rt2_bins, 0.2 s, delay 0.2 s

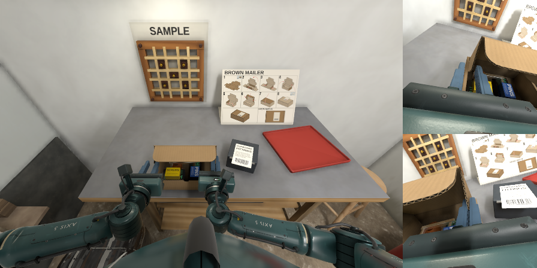R 476 -50 969, 100 -4 -9, -4 -100 -3, 2. L 443 170 983, 96 0 -29, 0 -100 0, 22. Base. Head 0 42. Camera 112 0 1425, 74 0 -67, 0 -100 0

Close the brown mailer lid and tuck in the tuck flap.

0 128 128 128 128 128 128 255 128 138 138 145 145 87 204 128 128 128 128 128
